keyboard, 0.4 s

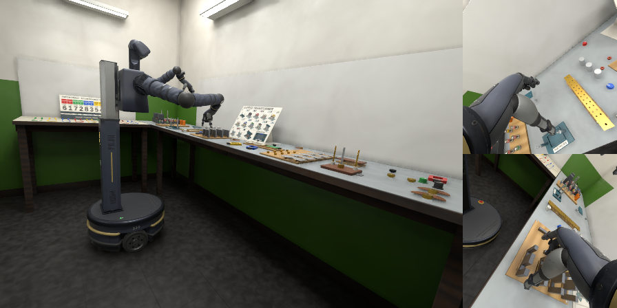R -173 111 1579, -2 100 2, -63 -3 78, 72, tips 15 -12 123, 15 105 124, 6 43 75, -10 40 66, -21 39 60. L -413 -125 2023, 0 100 0, -80 0 -60, 96, tips 15 12 123, 21 -106 124, 4 -106 125, -13 -107 122, -28 -104 102. Base. Camera 1025, 2 19 98, 100 -8 0

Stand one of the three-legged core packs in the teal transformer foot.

R> a1 f14
